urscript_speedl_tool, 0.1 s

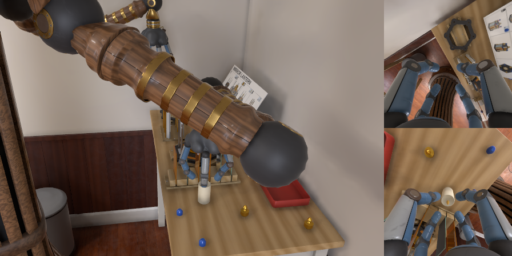R 58 591 867, -1 100 0, -100 -1 8, 58, tips 0 -39 179, 39 0 179, 0 38 179, -39 0 178. L -161 411 1460, 0 100 0, 89 0 45, 66, tips 0 43 179, 42 0 179, 0 -42 179, -42 0 179. Camera 694, 1 44 90, 100 -3 0

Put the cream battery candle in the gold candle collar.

speedl(in_tool([-0.003, 0.002, 0.100, 0.00, 0.00, 0.00]), a=5) # right
rq_move(180) # right
set_thumb([0.000, 0.000, 0.000]) # right
set_index([0.000, 0.000, 0.000]) # right
set_middle([0.000, 0.000, 0.000]) # right
set_ring([0.000, 0.000, 0.000]) # right
speedl(in_tool([0.000, 0.000, 0.000, 0.00, 0.00, 0.00]), a=5) # left
rq_move(169) # left
set_thumb([0.000, 0.000, 0.000]) # left
set_index([0.000, 0.000, 0.000]) # left
set_middle([0.000, 0.000, 0.000]) # left
set_ring([0.000, 0.000, 0.000]) # left
